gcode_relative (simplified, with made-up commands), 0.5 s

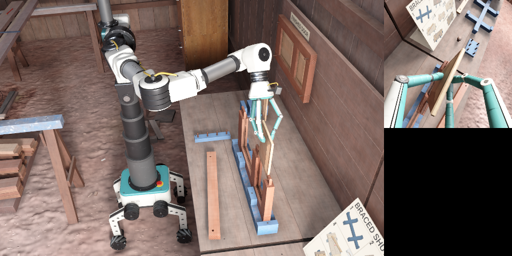R 541 -601 1150, 3 -51 -86, -100 -4 -1, 8, tips 0 -17 198, 4 6 196, -4 6 197. Base. Camera 254 -1545 1972, 3 79 -62, 100 -8 -5

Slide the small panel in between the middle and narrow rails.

G91 G1 X-0.1 Y0.7 Z-17.9 A-0.3 B0.0 C0.0 S27.5
